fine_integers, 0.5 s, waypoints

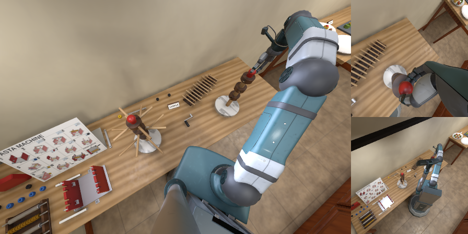R 655 45 1236, -53 28 -80, 71 -37 -60, 33, tips 15 22 124, 24 69 125, 6 71 125. Base. Camera -6 200 1737, 38 19 -90, 45 -89 0
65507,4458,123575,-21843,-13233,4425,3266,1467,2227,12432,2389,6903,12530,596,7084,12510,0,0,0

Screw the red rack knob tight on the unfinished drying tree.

65127,4212,123447,-24961,-776,217,1786,1669,3309,12231,2331,6579,12470,595,6646,12402,1,0,-3
